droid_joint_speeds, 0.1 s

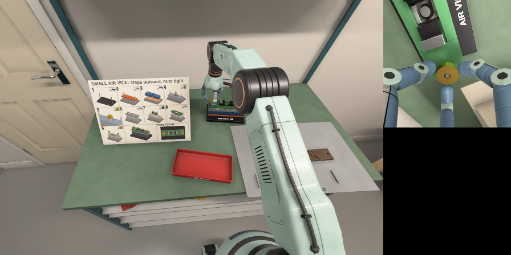R joints -4 58 47 0 71 -118, 676 44 108, -1 0 -100, -52 85 0, 34, tips 0 -26 147, 21 13 146, -22 12 146. Torso joints 315. Base. Head -5 52. Camera 44 203 700, 61 -5 -79, -9 -100 0

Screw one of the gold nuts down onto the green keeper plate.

[0.01, -0.01, 0.02, 0.02, -0.02, -2.27, 0.82, 0.000, 0.030, -0.005, -0.024, -0.015, 0.001, 0.018, -0.010, 0.000, 0.000, 0.000, 0.000, 0.00, 0.00, 0.00]
